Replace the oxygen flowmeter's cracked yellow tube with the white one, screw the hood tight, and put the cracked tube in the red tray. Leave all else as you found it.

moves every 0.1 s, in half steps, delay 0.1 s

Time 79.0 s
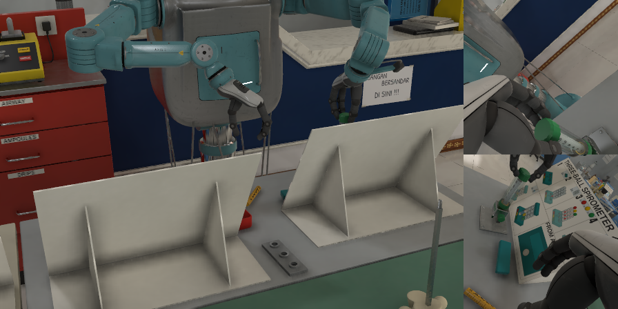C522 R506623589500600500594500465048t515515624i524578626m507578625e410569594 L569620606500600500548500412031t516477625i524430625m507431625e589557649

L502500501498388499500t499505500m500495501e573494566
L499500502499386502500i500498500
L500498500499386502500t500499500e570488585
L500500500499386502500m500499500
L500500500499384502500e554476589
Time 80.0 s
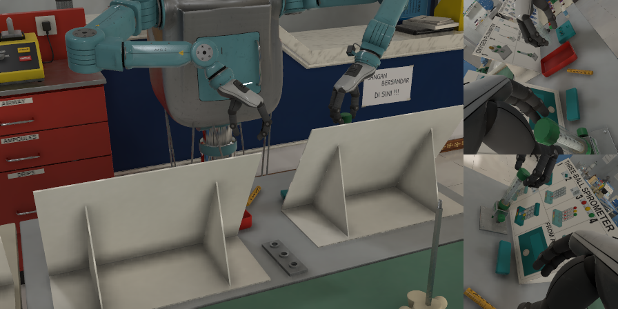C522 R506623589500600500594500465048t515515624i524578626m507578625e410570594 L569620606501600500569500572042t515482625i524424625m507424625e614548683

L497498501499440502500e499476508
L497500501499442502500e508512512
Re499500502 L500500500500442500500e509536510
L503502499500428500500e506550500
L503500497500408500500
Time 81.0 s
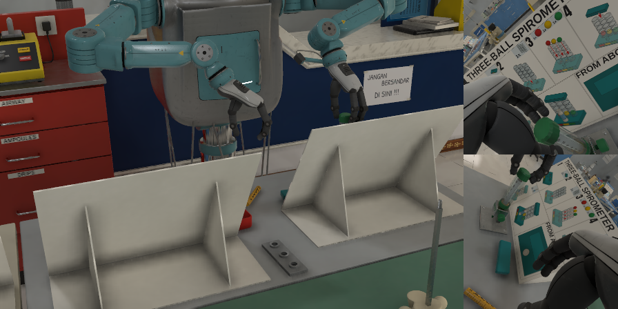C522 R506623589500600500594500465048t515515624i524578626m507578625e410569594 L569620606499600500440500580042t515482625i524424625m507424625e609552672

L500498500503384499500e433508419
L499502502503386499500e431490429
L499502502503386499500e426466435
L500498500501386498500e428452447
L500498500500386500500e437462459
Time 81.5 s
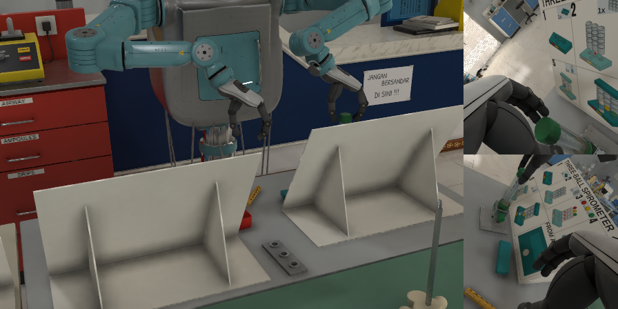C522 R506623589500600500594500465048t515515624i524578626m507578625e410569594 L569620607500600500402500479042t515482625i524424625m507424625e593550652

L501498498500410500500e458482475
L498500499500454500500
hold
L500500500
hold
Lt500497500i500503500m500503500
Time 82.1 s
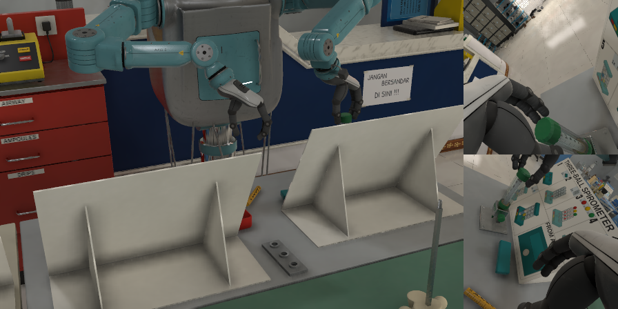C522 R506623589500600500594500465048t515515624i524578626m507578625e410569594 L569620607500600500425500434042t515482625i524424625m507424625e584546646

Lt500491500i500508500m500508500
L500502500t500488500i500512500m500512500
Lt500497500i500501500m500501500
Lt500492498i499503499m500503499
L500502500500504500500t501487496i499504498m500504497
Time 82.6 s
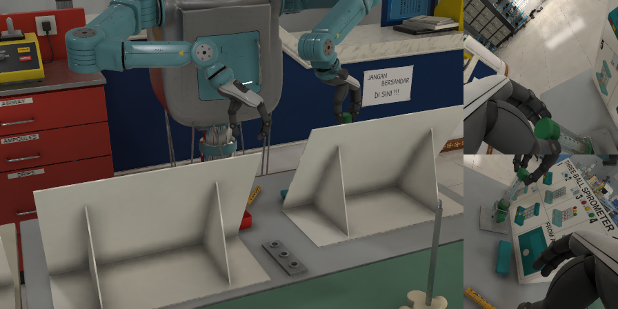C522 R506623589500600500594500465048t515515624i524578626m507578625e410569594 L569620606500600500425500434028t515475625i524432626m507431625e584546646

L500502500500512500500t501485496i499507499m499507498
L501500503500528500500t501486496i499507499
L501500503500548500500
L502500501500574500500e521476519
L502500501500594500500
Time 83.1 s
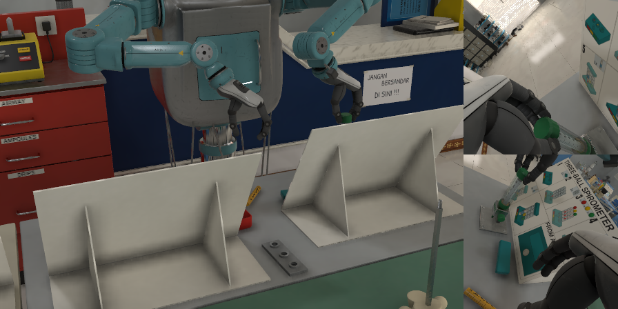C522 R506623589500600500594500465048t515515624i524578626m507578625e410569594 L569620606500600500413500450024t516473624i523433625m506433625e585544647

L502500501500604500500t500486496e537466533
L502500501500606500500
L502500501500608500500e550472553
L500500500500608500500e565492565
L500500500499606502500e575516578
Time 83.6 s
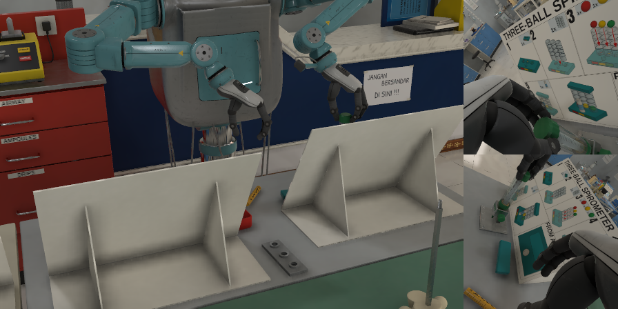C522 R506623589500600500594500465048t515515624i524578626m507578625e410570594 L569620606500600500411500546024t516473624i523433625m506433625e594537657

L500500500499606502500e578534587
L500500500499608502500e571534594
L500500500500606500500
L500500500500598500500
L499500502500590500500t499487496m501505498
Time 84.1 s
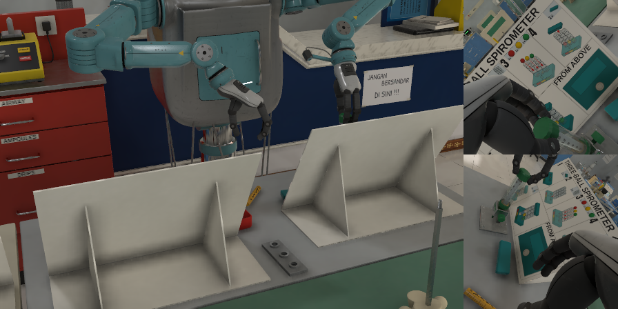C522 R506623589500600500594500465048t515515624i524578626m507578625e410570594 L569620607500600501486499599024t516472624i523433625m506433625e611542678

L499500502499580502500
L500500500499566502500
L499498497500556500500e497492497
L499498497498552499500e506522502
L500500500500554500500
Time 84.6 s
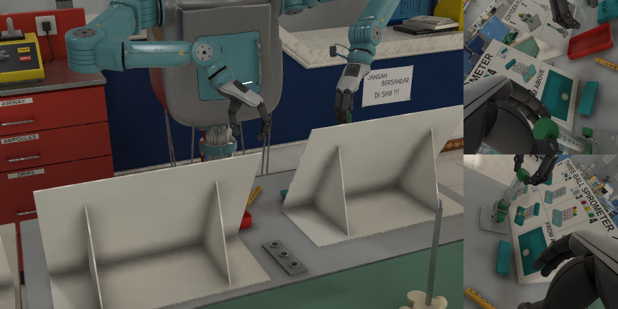C522 R506623589500600500594500465048t515515624i524578626m507578625e410569594 L569620606500600501547499588024t514472624i523433625m507432625e613539683

L500498500500562500500
L500498500500568500500
L498498499500576500500
L498498499500590500500
L498498499500602500500e466530431
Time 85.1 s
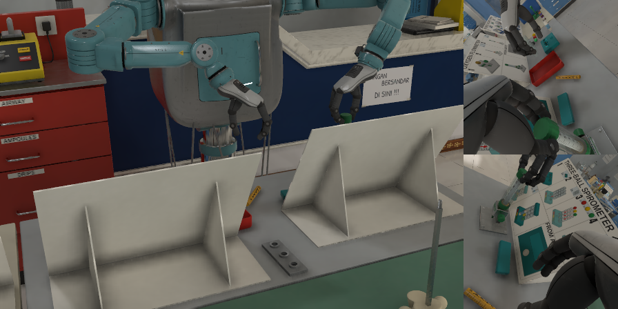C522 R506623589500600500594500465048t515515624i524578626m507578625e410570594 L570620606500600501588500547024t514472624i523433625m507433625e614551681

L498498499500606500500t502487497
L498498499498608499500e444512417
L497498501498608499500
L497498501501608498500
L499498502501608496500e427500427
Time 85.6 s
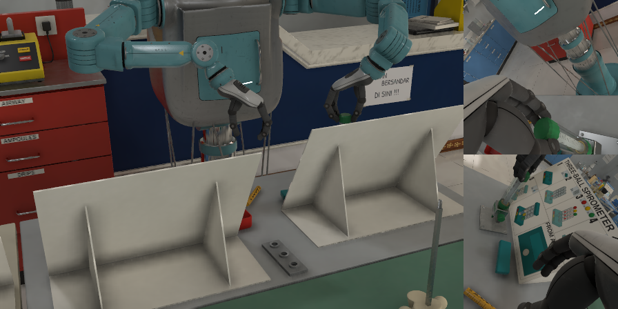C522 R506623589500600500594500465048t515515624i524578626m507578625e410569594 L569620606499600499593501464024t515473624i523433625m507433625e602557662

L499498502499608497500
L499498502499608497500e441492452
L499498502501592496500
L500498500501552496500
hold
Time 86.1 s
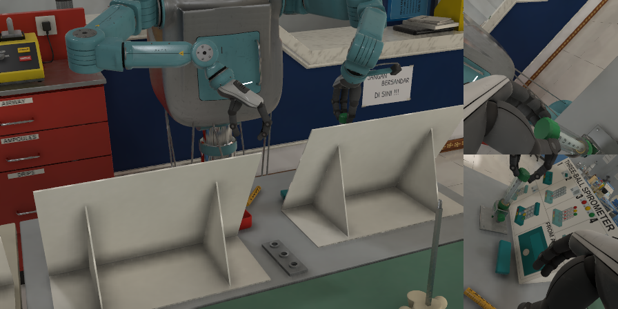C522 R506623589500600500594500465048t515515624i524578626m507578625e410570594 L569620606499600500523501403024t516473624i523434625m507433624e587557647

L501498503499504497500t499486496
hold
hold
L501498503501498498500t499488497i500505498m500503499
L501498503501494498500t500495499i500502500m500501500
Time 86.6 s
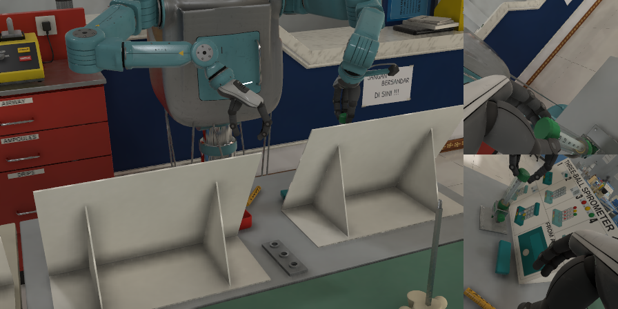C522 R506623589500600500594500465048t515515624i524578626m507578625e410570594 L569620606499600500520500402024t516473624i523434625m507433624e586557647

L499498502499490497500t500501500i500499500m500499500
L501498503499486497500m500499500
L502498501501470498500t500501500i499498500m500498500e510496508
L503500499501450498500t500501500i500497500m500497500
L502500501499424497500t501503500i500494500m500495500
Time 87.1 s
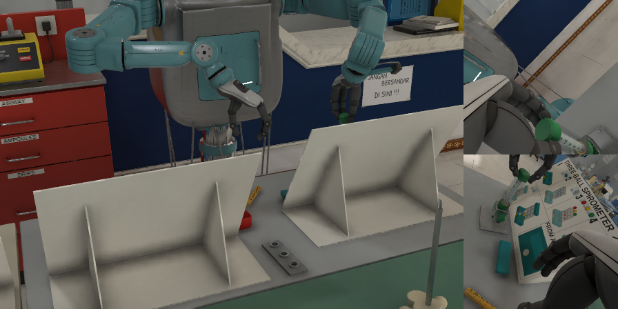C522 R506623589500600500594500465048t515515624i524578626m507578625e410569594 L569620606499600500532500405028t516476624i523432625m507432625e587557648

L501502503498404499500t500506500i500493500m500494500e559500546
L502500501500394500500t500506500m500495500
L502498501500392500500t499504500i500497500
L500500500500392500500m500498500e568492579
L500500500499392502500
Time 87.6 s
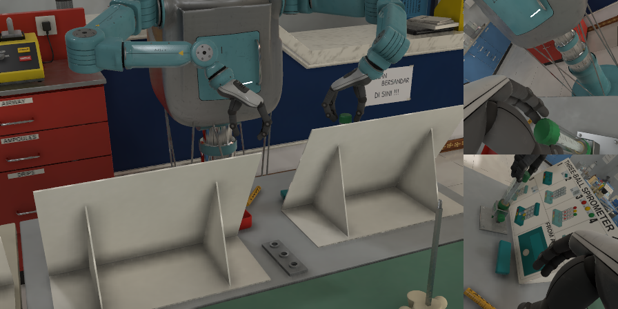C522 R506623589500600500594500465048t515515624i524578626m507578625e410569594 L569620606501600500595499469042t515482624i523425625m507425625e601557660

L500500500499390502500e553478585
L500498500499392502500
L500498500498404499500
L499500502498416499500e517462545
L500500500499424502500
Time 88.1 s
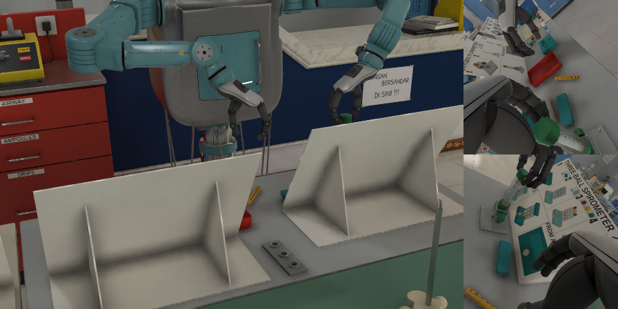C522 R506623589500600500594500465048t515515624i524578626m507578625e410569594 L570620606501600500586499552043t515482624i523424625m507424625e613552680

L500500500499432502500
L497498501499440502500e497464507
L497500503502444501500e500490504
L499500502502438501500
L501502498500430500500
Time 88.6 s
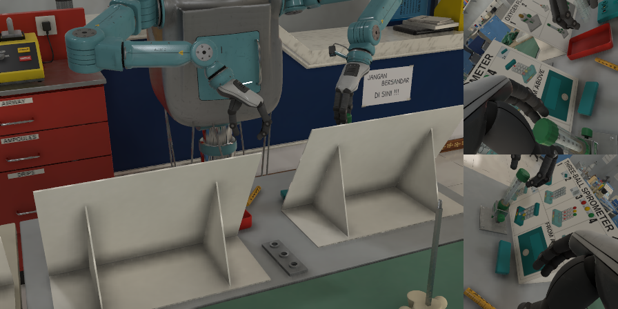C522 R506623589500600500594500465048t515515624i524578626m507578625e410569594 L569620607500600501537499593043t515482624i523424625m507424625e614543685

L500498496498424499500
L501498498498414499500
L501498498498402499500e476512444
L501500496498392499500
L501500498500390500500e448502412
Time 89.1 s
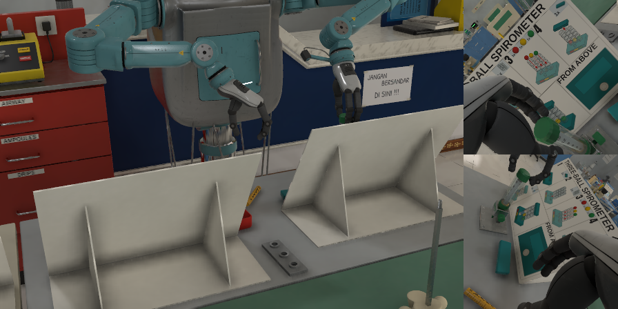C522 R506623589500600500594500465048t515515624i524578626m507578625e410570594 L569620607500600500462500593043t515482624i523424625m507424625e612547678

L501500498500390500500
L500500500500390500500
L499502502502390501500e438518427
L499502502502392501500e440504439
L498500499501420498500e452496456
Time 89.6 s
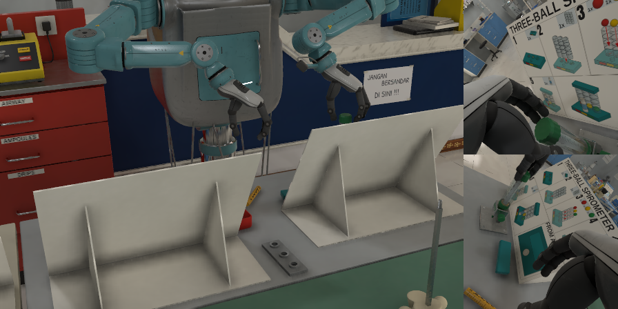C522 R506623589500600500594500465048t515515624i524578626m507578625e410570594 L569620606499600500402499519043t515482624i523424625m507424625e599550658

L500500500501462498500
L500500500500490500500
hold
L500500500
Lt500496500i500503500m500503500
L500502500t500490500i500509500m500508500
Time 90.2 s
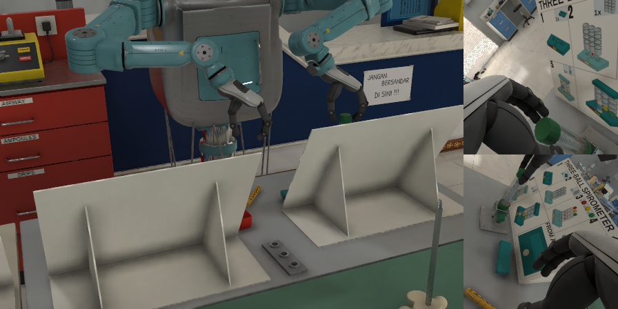C522 R506623589500600500594500465048t515515624i524578626m507578625e410570594 L569620606500600500400500492043t515482624i523424625m507424625e593550652

Lt500488500i500512500m500511500
L500502500t500488500i500512500m500511500
Lt500495500m500511500
L500502500500504500500t501484495i499508497m499505497
L500502500500514500500t504467486i498515494m499512493
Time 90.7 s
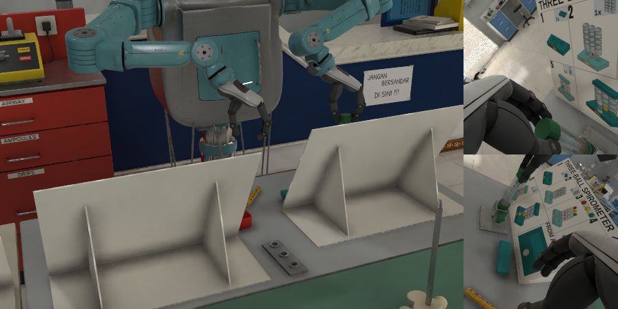C522 R506623589500600500594500465048t515515624i524578626m507578625e410570594 L569620606500600500400500492025t515475625i524434626m507434626e593550652

L498502499500532500500t505456478i497520491m499517490
L500500500500552500500t504462482i497519493m499516493e520484520
L503500499500578500500t503467487i497518494m499515494
L503500499500600500500e551476558
L500500500500612500500t504463484i498521493m499517493
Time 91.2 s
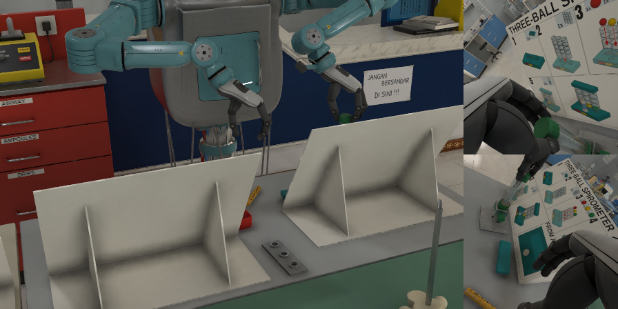C522 R506623589500600500594500465048t515515624i524578626m507578625e410570594 L569621606500600500408500538023t515472624i523434625m506434624e598547657

L500500500500614500500t505459481i498523492m499519492
L500500500500614500500t505458479i497524491e558490590
L500500500500612500500
L498500499502606501500
L497500501501600503500e510472540
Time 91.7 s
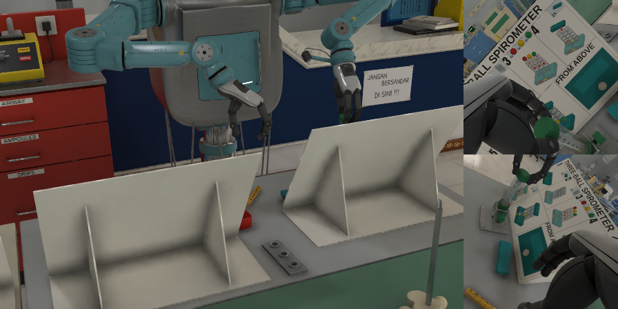C522 R506623589500600500594500465048t515515624i524578626m507578625e410569594 L570621607501600501483500599022t515472624i524434625m504435624e611544678

L497500501499584502500
L497500501499564502500
L498500499500552500500
L498500499500550500500e503512499
L498500499499552497500t506459480e517552506
